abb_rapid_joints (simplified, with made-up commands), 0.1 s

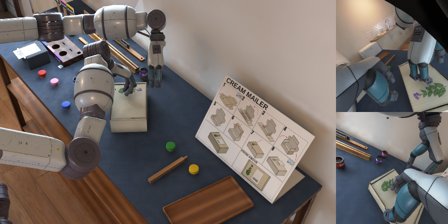R joints 80 13 -67 95 37 -94 62, 694 143 113, -22 -2 -98, 97 10 -22, 64, tips 22 16 153, 30 101 155, 6 99 155. L joints 91 22 -59 47 104 -90 -80, 852 118 146, -10 -9 -99, 19 98 -11, 26, tips 22 -35 153, 30 -81 155, 6 -81 154. Torso joints 489. Base. Camera 453 -1179 1324, 24 66 -71, 94 -34 0
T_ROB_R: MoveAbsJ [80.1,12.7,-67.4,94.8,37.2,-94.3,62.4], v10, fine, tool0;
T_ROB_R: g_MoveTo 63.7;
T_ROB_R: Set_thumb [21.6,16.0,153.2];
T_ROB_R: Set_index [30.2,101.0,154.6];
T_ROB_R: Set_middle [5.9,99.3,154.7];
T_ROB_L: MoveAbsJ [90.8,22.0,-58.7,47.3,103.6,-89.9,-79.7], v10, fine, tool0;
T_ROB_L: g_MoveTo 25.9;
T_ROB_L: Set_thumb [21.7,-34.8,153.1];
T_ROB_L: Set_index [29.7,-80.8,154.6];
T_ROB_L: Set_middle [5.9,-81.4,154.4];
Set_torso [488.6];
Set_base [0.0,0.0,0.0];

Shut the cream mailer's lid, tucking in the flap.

T_ROB_R: MoveAbsJ [84.1,12.3,-66.5,95.8,41.6,-97.8,63.0], v400, fine, tool0;
T_ROB_R: g_MoveTo 46.0;
T_ROB_R: Set_thumb [21.6,26.2,153.2];
T_ROB_R: Set_index [30.1,92.5,154.6];
T_ROB_R: Set_middle [5.9,88.7,154.7];
T_ROB_L: MoveAbsJ [90.9,26.1,-58.3,54.0,104.1,-85.0,-71.3], v300, fine, tool0;
T_ROB_L: g_MoveTo 25.1;
T_ROB_L: Set_thumb [21.5,-35.1,153.0];
T_ROB_L: Set_index [29.7,-80.9,155.0];
T_ROB_L: Set_middle [5.9,-80.9,154.9];
Set_torso [490.1];
Set_base [0.1,0.0,0.0];
